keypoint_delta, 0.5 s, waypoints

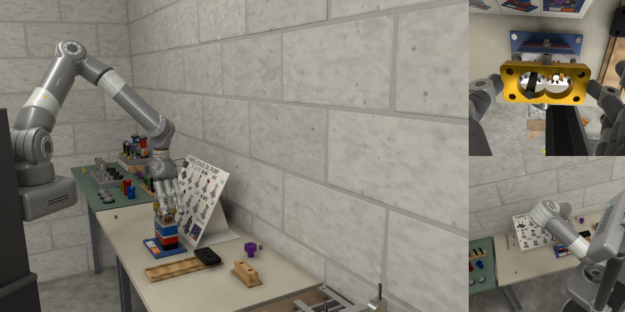R -270 476 1450, -1 100 -1, 45 0 -89, 107, tips 0 -68 176, 30 95 176, 0 62 178, -30 103 173. Base. Camera 645, -1 21 98, 100 3 0

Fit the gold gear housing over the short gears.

R499525499508501488494501514t500528500i500500500m500460495r500505496 B500500500
